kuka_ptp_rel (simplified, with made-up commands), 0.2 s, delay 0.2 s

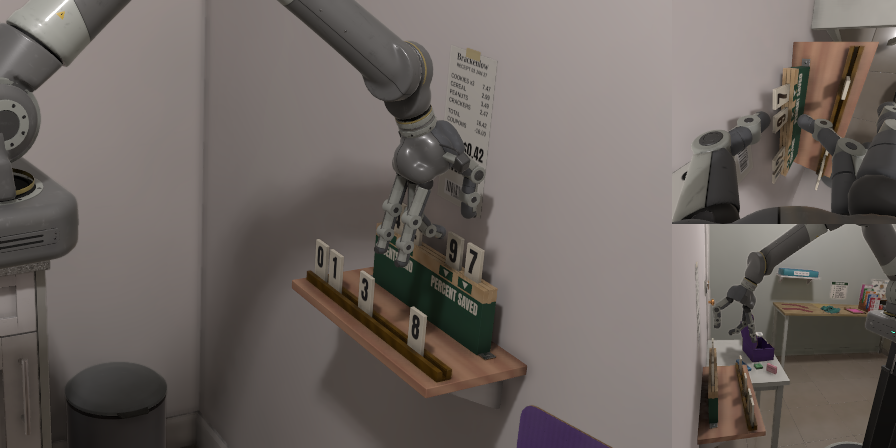R joints -6 42 -33 93 45 37 119, 745 -197 1130, 45 -5 -89, -89 10 -45, 37, tips 0 -31 176, 30 120 160, 0 29 178, -30 121 161. Torso joints 937. Camera -417 -1457 1734, 56 75 -35, 82 -58 6

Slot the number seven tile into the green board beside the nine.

PTP_REL {A1 -1.65, A2 -4.19, A3 -0.65, A4 5.93, A5 0.11, A6 -2.19, A7 -0.57}
GRIP(44.4)
SET_ring({ring_x 0.0, ring_y 1.0, ring_z -1.1})
